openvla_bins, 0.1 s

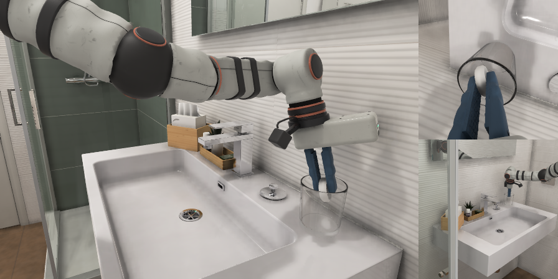R 204 83 505, 24 96 12, -80 12 58, 12. Camera 1170, -1 -96 -28

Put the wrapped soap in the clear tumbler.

129 135 130 128 128 128 20
